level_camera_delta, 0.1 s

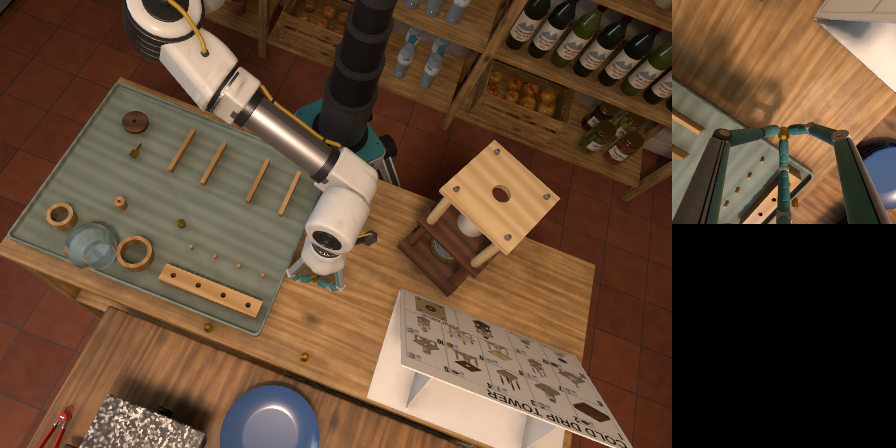R 98 952 287, 0 100 0, -22 0 -98, 14, tips 0 -14 199, 11 6 199, -12 6 200. Base. Camera 1037, 13 91 39, 99 -15 0

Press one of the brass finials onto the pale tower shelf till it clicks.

R507436500500500500486t500504499i495497498m505497498
